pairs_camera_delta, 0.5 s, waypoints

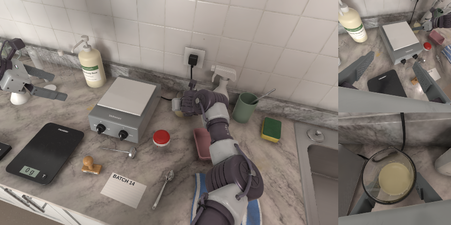R 59 -29 885, -8 1 100, 100 -2 8, 68. L -349 -81 633, 53 17 83, 61 60 -51, 104. Camera 665, 4 -67 -74

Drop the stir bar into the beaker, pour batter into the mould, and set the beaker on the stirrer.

R: position x=+2 y=-7 z=-12 rotation rx=-0.3 ry=+0.2 rz=+0.5 grip=-9 | L: position x=+0 y=+0 z=+0
